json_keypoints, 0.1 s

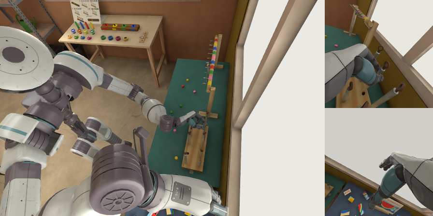R 710 -264 743, 0 0 -100, 100 0 0, 119, tips 21 -14 152, 30 130 154, 6 130 155. L 718 215 231, 85 -15 -50, -17 -98 0, 1, tips 21 -42 153, 24 -73 155, 9 -54 86. Base. Camera 717 -313 1253, -24 50 -83, 96 26 -13
{"right": {"points": [710.2, -264.0, 863.4, 640.8, -264.1, 743.3, 779.8, -263.9, 743.4], "thumb": [21.3, -13.6, 151.9], "index": [30.0, 129.6, 153.6], "middle": [5.7, 130.3, 154.5]}, "left": {"points": [616.2, 232.7, 291.2, 716.3, 204.4, 230.6, 720.0, 225.3, 230.7], "thumb": [21.0, -41.6, 153.2], "index": [24.0, -72.6, 154.8], "middle": [9.0, -53.8, 86.0]}, "base": [0.0, 0.0, 0.000]}

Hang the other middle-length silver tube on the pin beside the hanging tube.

{"right": {"points": [709.7, -264.0, 864.8, 640.5, -264.1, 744.6, 779.5, -263.9, 745.0], "thumb": [21.2, -13.5, 151.9]}, "left": {"points": [589.6, 244.2, 344.3, 690.3, 215.9, 284.6, 693.8, 236.0, 284.6], "thumb": [22.3, -51.3, 150.8], "index": [25.2, -63.6, 151.9], "middle": [9.0, -53.9, 82.7]}, "base": [0.0, 0.1, 0.000]}
